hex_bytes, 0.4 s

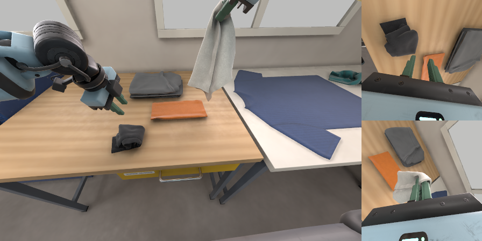R 110 31 433, -29 67 69, 23 -65 73, 3. L -204 264 324, 9 94 34, 7 -34 94, 32. Base. Head -6 46. Camera 1209, 0 72 70, 100 0 0

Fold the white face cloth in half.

A095E66D97DA85A6D2FFF800800800800800800B53800800800800800
